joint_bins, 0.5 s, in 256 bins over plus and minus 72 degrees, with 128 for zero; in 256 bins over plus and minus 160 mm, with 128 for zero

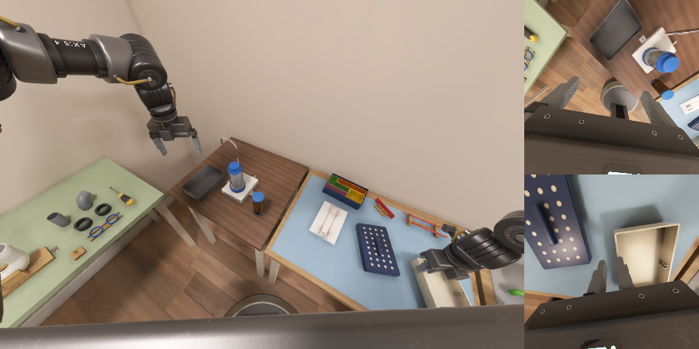R joints 58 92 -95 119 -56 -17 119, 251 -545 78, 0 -1 -100, -12 -99 1, 18. L joints 118 23 -128 83 -66 28 148, 600 261 310, 0 0 -100, 0 -100 0, 110. Torso joints 784. Base. Camera 128 -3 714, 66 -2 -75, -4 -100 0

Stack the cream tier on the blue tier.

125 132 126 129 134 128 131 42 128 128 128 128 128 128 128 255 128 128 128 128
